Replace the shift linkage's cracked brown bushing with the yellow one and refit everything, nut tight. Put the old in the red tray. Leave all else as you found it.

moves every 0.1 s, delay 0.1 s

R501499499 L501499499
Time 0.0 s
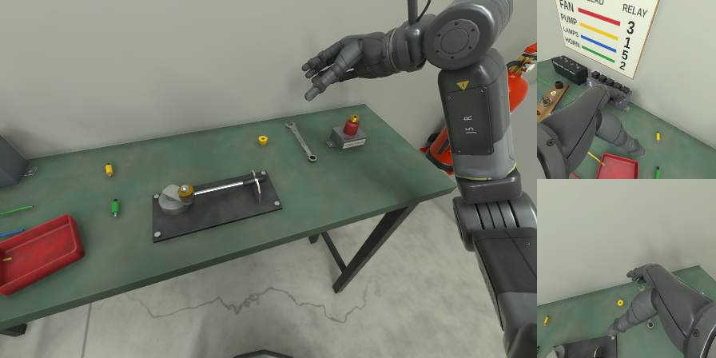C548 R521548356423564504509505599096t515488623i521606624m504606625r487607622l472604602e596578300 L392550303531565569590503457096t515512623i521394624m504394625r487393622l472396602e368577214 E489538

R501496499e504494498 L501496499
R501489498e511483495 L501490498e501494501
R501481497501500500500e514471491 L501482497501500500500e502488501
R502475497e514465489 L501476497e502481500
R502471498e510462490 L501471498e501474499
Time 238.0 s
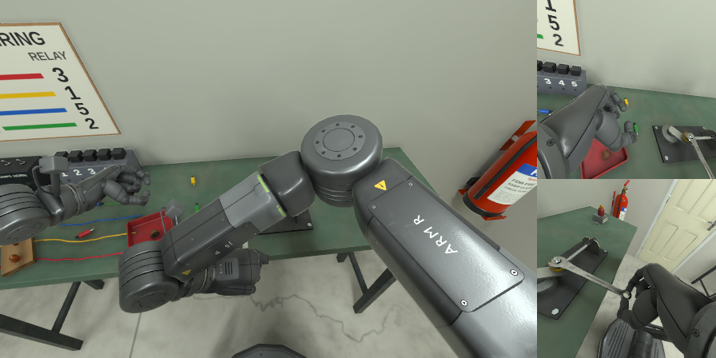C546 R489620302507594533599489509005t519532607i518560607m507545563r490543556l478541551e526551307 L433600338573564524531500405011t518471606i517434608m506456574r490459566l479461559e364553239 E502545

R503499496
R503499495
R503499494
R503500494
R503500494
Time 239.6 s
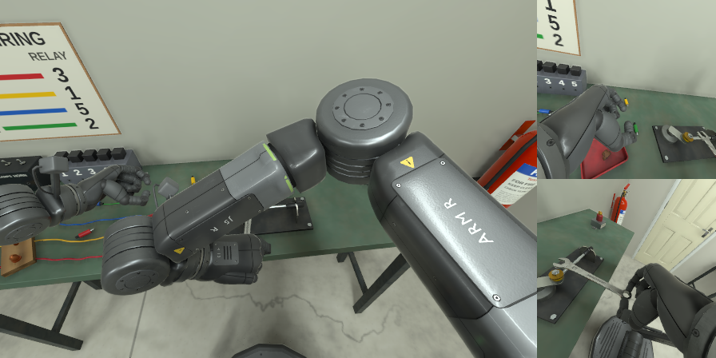C546 R490606302508596525599489511005t519532607i518560607m507545563r490543556l478541551e528539307 L433600338573564524531500405011t518471606i517434608m506456574r490459566l479461559e364553239 E502545

R502471512e504475495
R503478507e504481496
R503488503e502488497
Re500497499
hold
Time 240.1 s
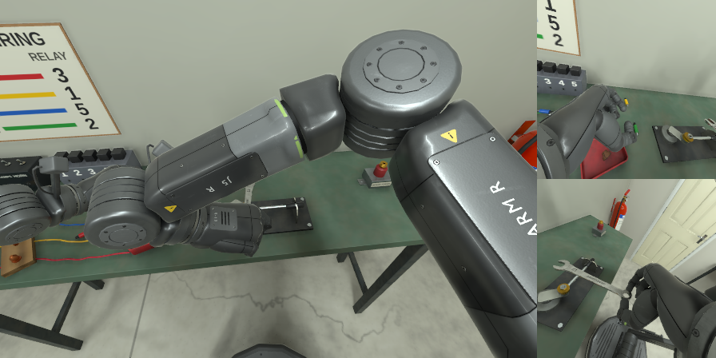C546 R490595306508597522599489511005t519532607i518560607m507545563r490543556l478541551e532528305 L433600338573564524531500405011t518471606i517434608m506456574r490459566l479461559e364553239 E502545

hold
hold
R510500508
R520501517
R531502526e531502509
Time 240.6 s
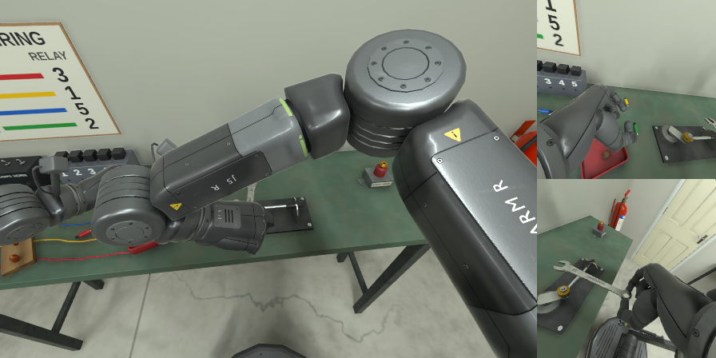C546 R493595308509597522599489511005t518532607i518560607m507545563r490543556l478541551e533528305 L433600338573564524531500405011t518471606i517434608m506456574r490459566l479461559e364553240 E502545

R538502532500499501500e539505510
R541503535e543506509
R541503536500499500500e537496503
R540503536501499499500e529479495
R540502536501498499500e523471490
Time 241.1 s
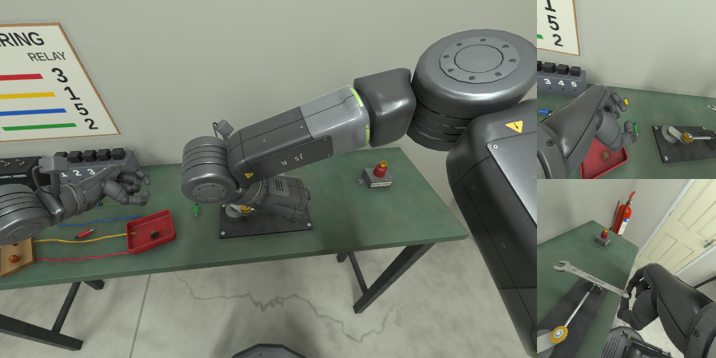C546 R511597325508597522599489512005t518532607i518560607m507545563r490543556l478541551e552528309 L433600338573564524531500405011t518471606i517434608m506456574r490459566l479461559e363553239 E502545

R540502535e525480492
R541502535500499500500e529494496
R541503535e533505499
R542505536501499500500e533509499
R540510535501498500500
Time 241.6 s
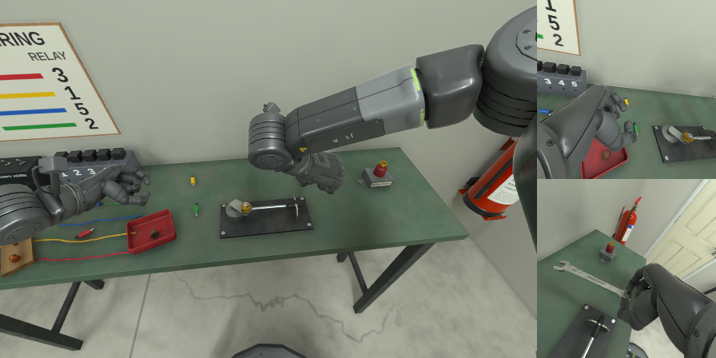C546 R532599344508597522598489514005t518532607i518560607m507545563r490543556l478541551e567522306 L433600338573564524531500405011t518471606i517434608m506456574r490459566l479461559e363553239 E502545

R538514534
R536520532501499500500
R534526530501499500500
R532532527
R529536525
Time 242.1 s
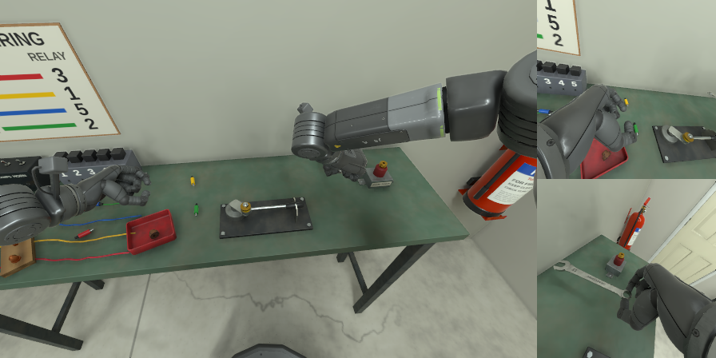C546 R551610361507597522598489517005t518532607i518560607m507545563r490543556l478541551e579529306 L433600338573564524531500405011t518471606i517434608m506456574r490459566l479461559e363553239 E502545

R522539517499500500500e505531506
R513541509497500500500e505540505
R507539501492500499500e499537505
R503532496488500497500 L501498499
R500524495488500497500
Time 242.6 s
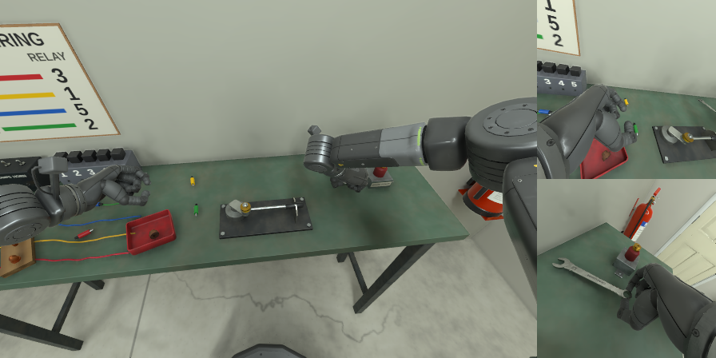C546 R559630367508599514598489518005t518532607i518560607m507545563r490543556l478541551e581546309 L433600338573564524531500405011t518471606i517434608m506456574r490459566l479461559e363553239 E502545

R500516496491500498500
R501509498494500499500
hold
hold
hold
